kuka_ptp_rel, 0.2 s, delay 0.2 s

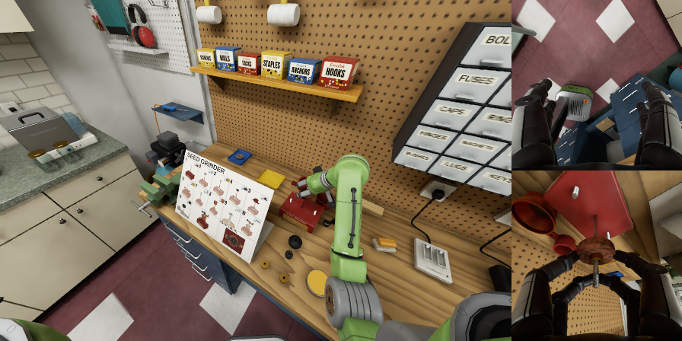R joints 11 -14 75 72 62 -128 -68, 579 -219 173, 53 19 -83, -34 94 0, 47, tips 19 -32 147, 18 31 146, -18 7 140, -18 -7 140. L joints 78 7 84 24 114 155 -136, 180 668 137, 0 0 -100, 99 15 0, 126, tips 18 74 147, 18 -74 147, -18 -74 147, -18 74 147. Torso joints 711. Base. Head -2 42. Camera 117 -2 685, 75 -3 -67, -4 -100 0

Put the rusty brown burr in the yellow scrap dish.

R: PTP_REL {A1 0.10, A2 1.03, A3 3.17, A4 -2.49, A5 2.17, A6 -2.93, A7 2.43}
R: GRIP(32.3)
